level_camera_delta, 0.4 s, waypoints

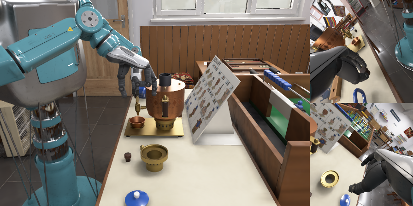R -48 240 633, 8 100 0, 99 -8 -9, 47, tips 15 4 124, 15 89 125, 6 44 74. L -110 460 1207, 0 100 -7, -14 7 99, 16, tips 15 -32 124, 24 -62 125, 6 -63 125. Base. Camera 529, 0 40 92, 100 1 0

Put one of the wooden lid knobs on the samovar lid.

R500500500500500500501t500500500i500500500m500500500 L508492494500494500486t501494498i499504499m500502499 B500500500
